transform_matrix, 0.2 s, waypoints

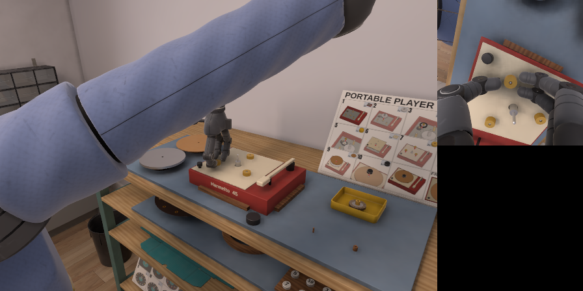R 698 -63 72, -1 1 -100, 94 35 0, 29, tips 0 -27 159, 15 25 161, -15 25 160. Base. Camera 29 -657 506, 69 61 -39, 65 -76 -3
matrix: -0.347 0.938 -0.009 0.698 0.938 0.347 0.011 -0.063 0.014 -0.004 -1.000 0.072; gripper: 0.029; thumb: 0.000 -0.027 0.159; index: 0.015 0.025 0.161; middle: -0.015 0.025 0.160
base: 0.000 0.000 0.000

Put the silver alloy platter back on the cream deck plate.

matrix: -0.343 0.939 -0.009 0.698 0.939 0.343 0.012 -0.063 0.014 -0.004 -1.000 0.073; gripper: 0.030; thumb: 0.000 -0.028 0.159; index: 0.015 0.025 0.160; middle: -0.015 0.026 0.160
